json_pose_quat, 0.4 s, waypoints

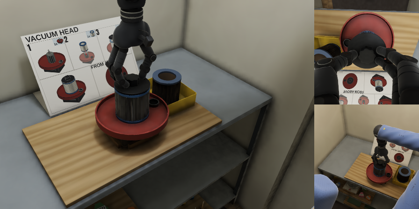R 743 -12 236, 0 0 -100, 1 100 0, 46, tips 0 -35 176, 15 33 178, -15 34 178. Base. Camera 116 386 679, 63 -50 -59, -60 -80 5
{"arm": {"position": [0.743, -0.012, 0.236], "rotation": [0.002, -0.005, -1.000, 0.002], "gripper": 0.046, "thumb": [0.000, -0.035, 0.176], "index": [0.015, 0.033, 0.178], "middle": [-0.015, 0.034, 0.178]}, "base": [0.000, 0.000, 0.000]}

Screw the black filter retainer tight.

{"arm": {"position": [0.745, -0.011, 0.236], "rotation": [0.002, 0.354, -0.935, 0.000], "gripper": 0.048, "thumb": [0.000, -0.036, 0.177], "index": [0.015, 0.034, 0.178]}}
